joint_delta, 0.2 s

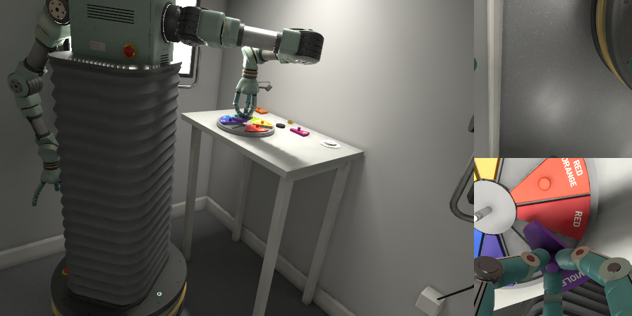R joints 70 88 -87 138 -133 95 27, 275 -390 941, 0 -1 -100, -100 7 0, 7, tips 0 -12 145, 10 6 145, -9 5 145. L joints 7 42 -90 59 -164 21 -25, 107 387 456, 0 0 -100, 0 -100 0, 142, tips 0 82 147, 71 -41 147, -71 -41 147. Torso joints 429. Base. Camera -1027 -555 1288, 92 12 -38, 18 -97 13

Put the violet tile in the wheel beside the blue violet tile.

R507407483487472518656497t500517490i480488486m520488486 L499497500493502496500500 T502
